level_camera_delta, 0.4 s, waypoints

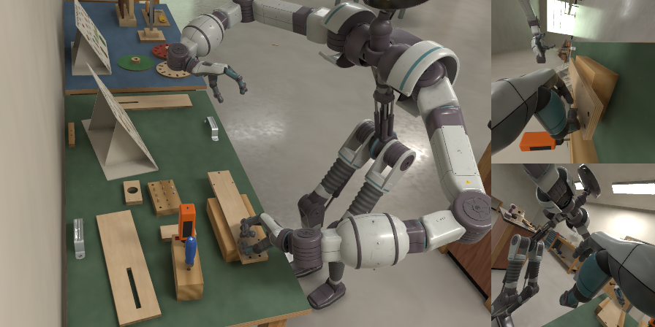R 52 852 1587, 60 77 -23, 70 -64 -31, 96, tips 21 0 153, 29 117 155, 6 117 154. L 110 1003 954, -77 63 7, 7 19 -98, 5, tips 24 -40 133, 27 -76 136, 9 -54 93. Base. Camera 1888, 8 60 80, 99 -13 0

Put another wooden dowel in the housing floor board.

R500500500500500500501t500500500i500500500 L512465499500500500501t499500500i500500500m500500500 B500500500
